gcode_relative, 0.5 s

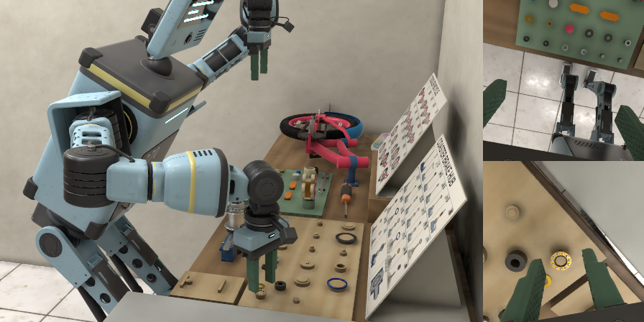R 507 -436 52, 0 0 -100, -49 -87 0, 38. L 354 213 354, 0 0 -100, 0 -100 0, 110. Base. Camera 715 -1389 627, -24 92 -32, 97 25 -1

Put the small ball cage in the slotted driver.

T1 G91 G1 X-4.0 Y9.0 Z-21.7 A-0.3 B0.5 C0.0 S32.3
